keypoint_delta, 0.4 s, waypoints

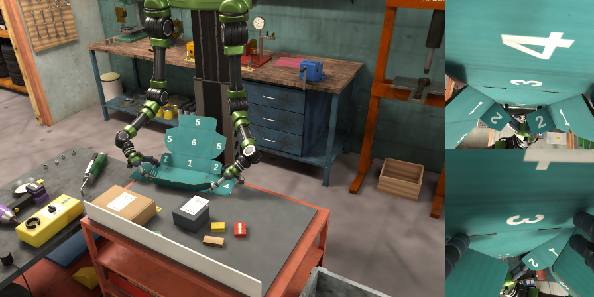R -405 1115 1643, 75 66 -4, 11 -7 99, 96, tips 0 -57 146, 12 57 146, -12 55 147. L -81 1118 1540, -69 66 30, -39 1 -92, 126, tips 0 77 143, 12 -79 142, -12 -80 142. Base. Camera 1968, -2 52 86, 100 4 0

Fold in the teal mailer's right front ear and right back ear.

R502507499501503508500499499t500497500i500494501m500500500 L501493498497496499497500499t500505498i500499499m500500500 B500500500
